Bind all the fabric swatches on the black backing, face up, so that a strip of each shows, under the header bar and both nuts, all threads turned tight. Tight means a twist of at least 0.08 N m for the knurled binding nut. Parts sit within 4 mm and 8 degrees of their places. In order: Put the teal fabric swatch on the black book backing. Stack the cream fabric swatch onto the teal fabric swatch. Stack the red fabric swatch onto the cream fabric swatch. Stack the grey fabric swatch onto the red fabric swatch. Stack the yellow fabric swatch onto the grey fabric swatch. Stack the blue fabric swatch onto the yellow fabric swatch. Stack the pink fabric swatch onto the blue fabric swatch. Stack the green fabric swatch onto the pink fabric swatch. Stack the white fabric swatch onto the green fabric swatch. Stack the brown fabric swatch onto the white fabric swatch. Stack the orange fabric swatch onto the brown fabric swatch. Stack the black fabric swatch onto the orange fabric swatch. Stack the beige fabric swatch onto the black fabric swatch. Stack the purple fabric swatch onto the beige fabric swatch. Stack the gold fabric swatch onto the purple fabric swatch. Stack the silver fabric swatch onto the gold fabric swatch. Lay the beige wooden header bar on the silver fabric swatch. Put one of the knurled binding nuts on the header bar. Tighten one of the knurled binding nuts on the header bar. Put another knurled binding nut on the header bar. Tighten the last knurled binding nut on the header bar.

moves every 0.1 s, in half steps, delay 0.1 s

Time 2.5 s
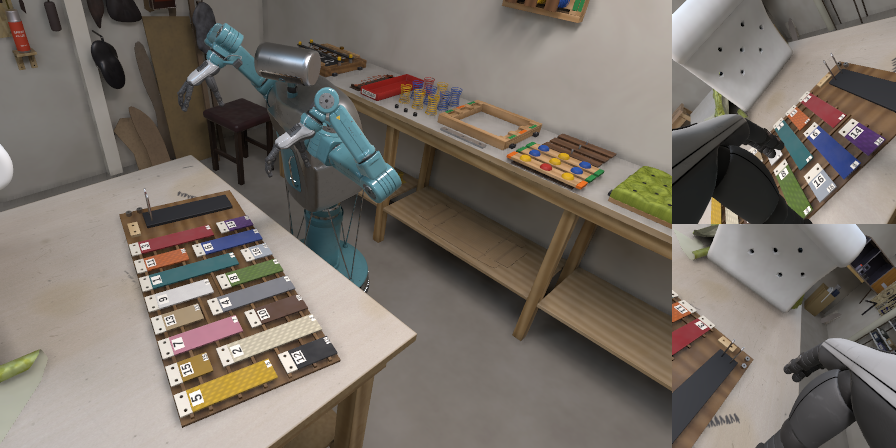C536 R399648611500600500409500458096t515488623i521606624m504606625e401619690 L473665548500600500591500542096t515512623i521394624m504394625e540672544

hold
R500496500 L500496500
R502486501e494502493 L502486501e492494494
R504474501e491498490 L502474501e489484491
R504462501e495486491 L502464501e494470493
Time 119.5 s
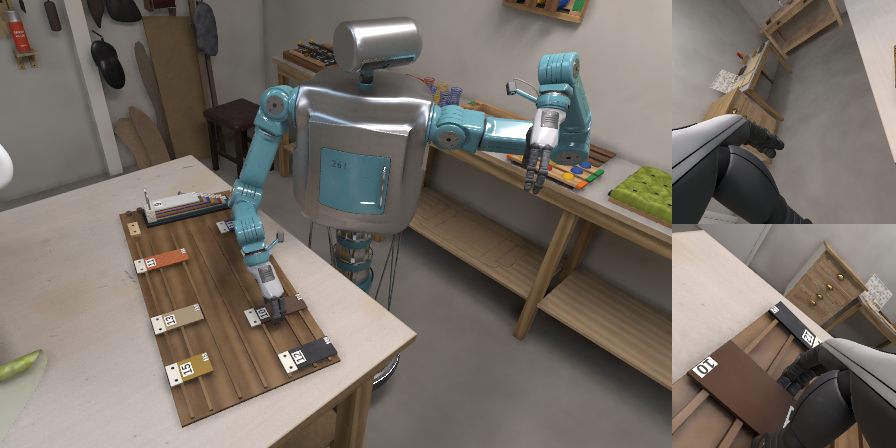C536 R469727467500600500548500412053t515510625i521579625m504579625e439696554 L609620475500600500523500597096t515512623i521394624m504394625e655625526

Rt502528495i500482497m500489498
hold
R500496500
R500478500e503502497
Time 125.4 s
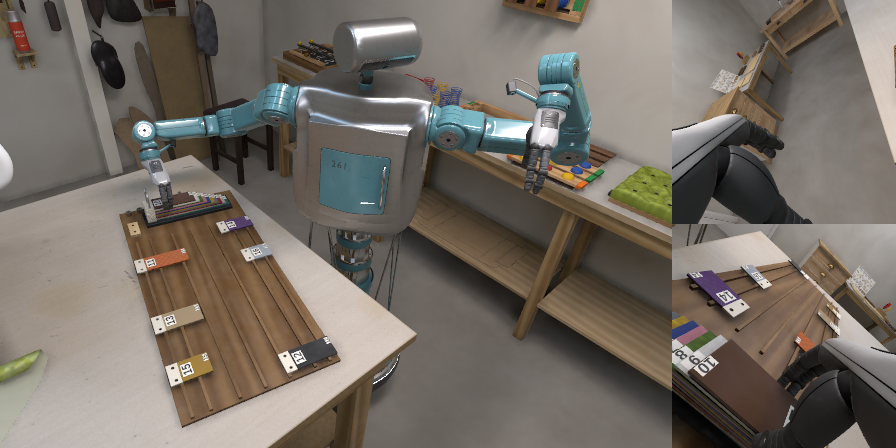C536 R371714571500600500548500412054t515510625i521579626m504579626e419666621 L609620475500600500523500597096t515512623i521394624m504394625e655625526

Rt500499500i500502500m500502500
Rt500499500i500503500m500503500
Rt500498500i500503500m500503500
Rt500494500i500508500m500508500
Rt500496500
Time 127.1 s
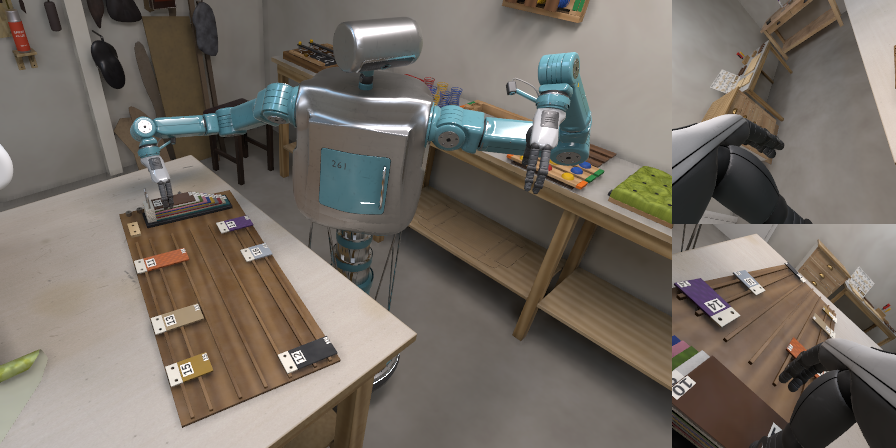C536 R375709562500600500548501412069t515504625i521589626m504589626e418666619 L609620475500600500523500597096t515512623i521394624m504394625e655625526

R535506395e479508469
R530514394
R524522393
R518528393
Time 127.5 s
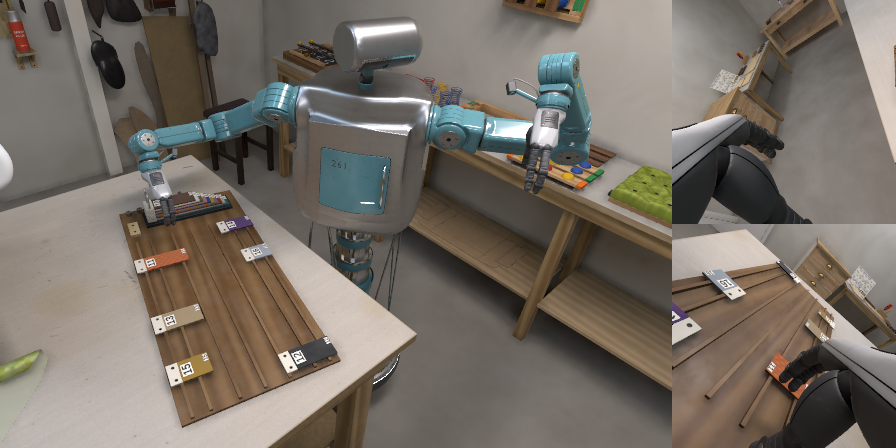C536 R382711540500600501548501412069t515504625i521589626m504589626e412668611 L609620475500600500523500597096t515512623i521394624m504394625e655625526

R515532398
R512536403
R508538425
R503536453
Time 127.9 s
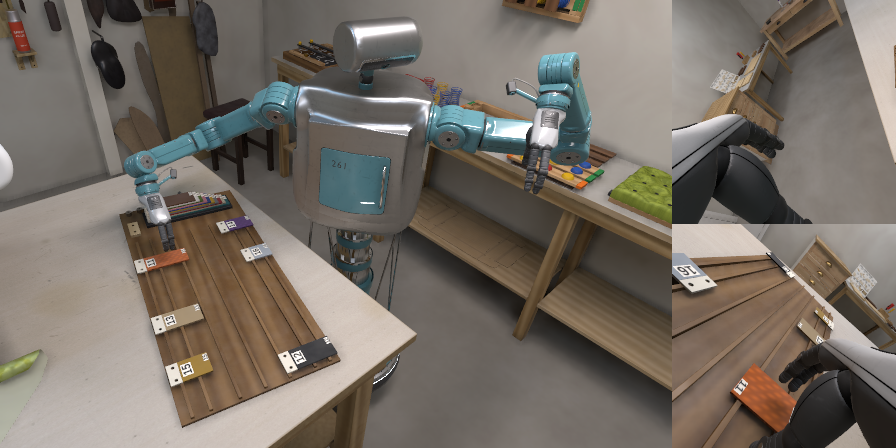C536 R385717519500600501548501412069t515504625i521589626m504589626e406669598 L609620475500600500523500597096t515512623i521394624m504394625e655625526

R502528479
hold
R500504500
hold
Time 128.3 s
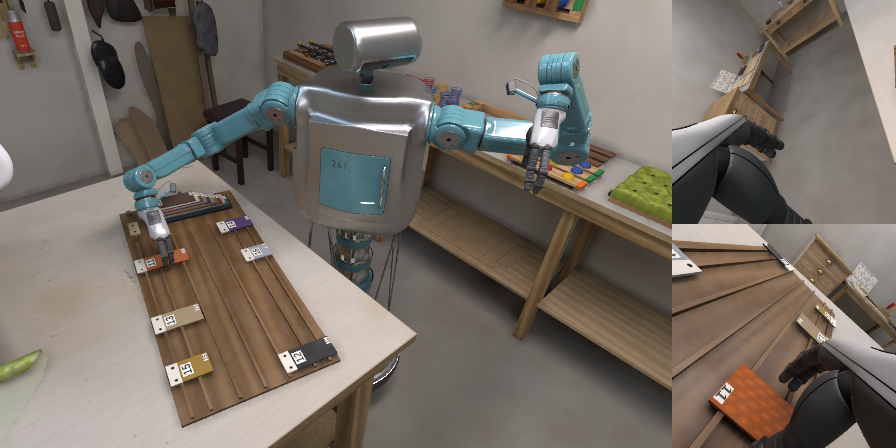C536 R386722515500600500548500412069t515504625i521589626m504589626e406670596 L609620475500600500523500597096t515512623i521394624m504394625e655625526

hold
R500510500t500503500i500496500m500495500
R500520500
R500522500t500503500i500496500m500495500
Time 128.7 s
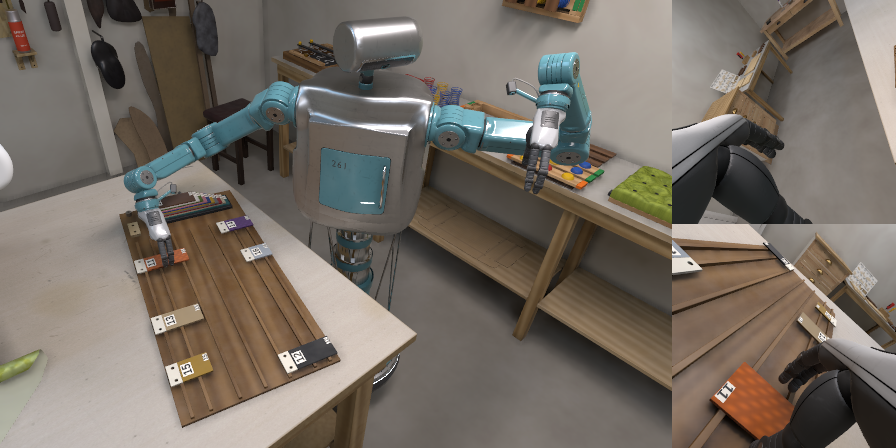C536 R386724515500600500548500412064t515506625i521586626m504585626e407671595 L609620475500600500523500597096t515512623i521394624m504394625e655625526

R500520500t500503500i500496500m500495500
Rt500503500i500495500m500494500
R500504500t500503500i500495500m500494500
Rt500503500i500495500m500494500
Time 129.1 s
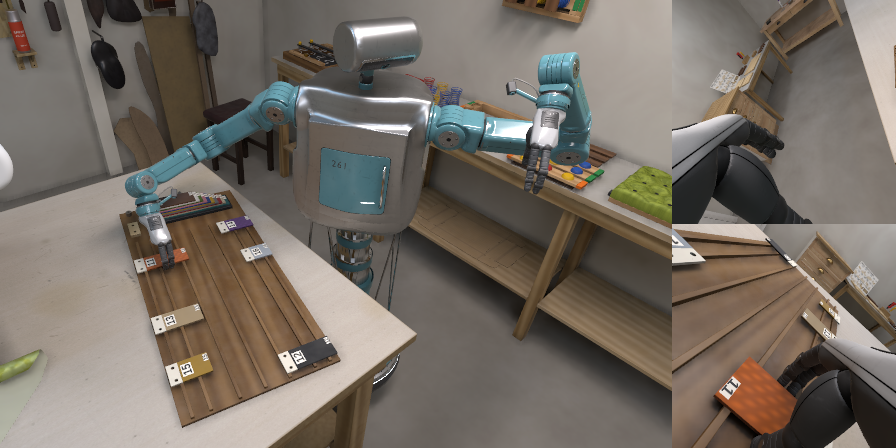C536 R386727515500600500548500412056t515509625i521580626m504579626e407672595 L609620475500600500523500597096t515512623i521394624m504394625e655625526

Rt500499500i500495500m500500499
Ri500499500m500498499
Rt500511499i500495499m500496498
Rt501523497i499489498m500492498
Rt501529496i499484497m500490498
